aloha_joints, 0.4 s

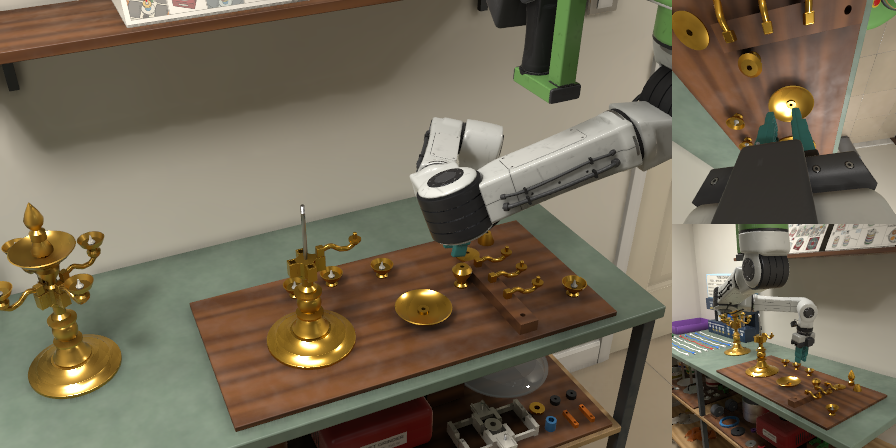R joints -87 73 105 116 -59 -90 57, 645 197 155, 0 20 -98, -100 0 0, 23. Torso joints 597. Base. Camera -475 847 1035, 79 -28 -54, -36 -93 -4
[-1.515, 1.280, 1.834, 2.019, -1.026, -1.579, 0.999, 0.25, 0.597, 0.000, 0.000, 0.000]

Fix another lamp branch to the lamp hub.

[-1.468, 1.159, 1.984, 2.162, -0.862, -1.643, 0.762, 0.25, 0.597, 0.000, 0.000, 0.000]
